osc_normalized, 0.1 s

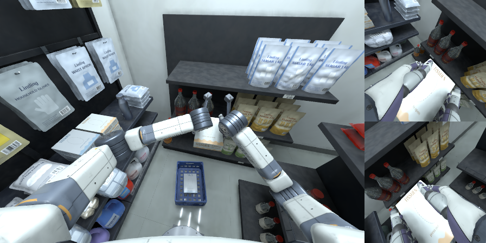R 568 -152 1017, 51 56 -65, 32 -83 -46, 30, tips 69 87 87, 32 127 112, 6 138 117, -21 129 112, -45 109 96. L 571 -140 1016, 28 -71 -65, -60 -65 46, 30, tips 68 -88 86, 32 -128 110, 6 -138 116, -20 -130 111, -45 -109 96. Base. Head 0 45. Camera 132 0 1483, 71 0 -71, 0 -100 0

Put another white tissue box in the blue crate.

[0.000, 0.000, 0.000, 0.000, 0.000, 0.000, 0.41, 0.000, 0.000, 0.000, 0.000, 0.000, 0.000, 0.000, 0.000, 0.000, 0.000, 0.000, 0.000, 0.000, 0.000, 0.000, 0.000, 0.000, 0.000, 0.000, 0.000, 0.000, 0.39, 0.000, 0.000, 0.000, 0.000, 0.000, 0.000, 0.000, 0.000, 0.000, 0.000, 0.000, 0.000, 0.000, 0.000, 0.000, 0.000, 0.000, -0.014, 0.000, 0.000]
